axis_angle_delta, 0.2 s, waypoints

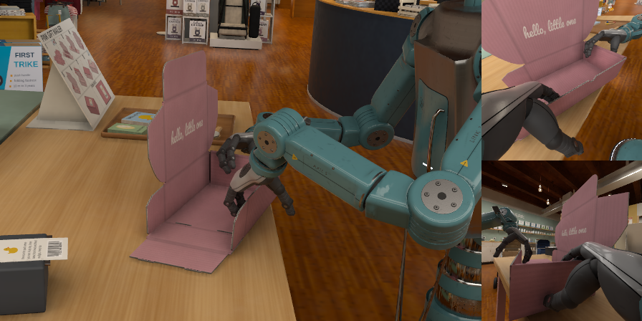R 512 -100 825, -4 83 -56, 78 38 50, 62, tips 15 8 124, 21 86 125, 2 82 125. L 477 141 834, -41 -31 -86, -85 46 24, 84, tips 15 3 124, 21 -96 125, 4 -96 126. Base. Camera 578 1314 1310, -4 -95 -31, -100 2 6

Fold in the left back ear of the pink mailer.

right position: -0.1 -0.1 -1.1; rotation: 0.34 0.94 -0.07 2.3; gripper: 6.1; thumb: 0.0 0.0 0.0; index: 0.0 0.0 0.0; middle: 0.0 0.0 0.1
left position: 0.2 0.2 -0.2; rotation: 0.59 0.76 0.28 0.4; gripper: 8.5; thumb: 0.0 0.1 0.0; index: 0.1 0.0 0.0; middle: 0.0 0.0 0.0
base: 0.0 0.0 0.0
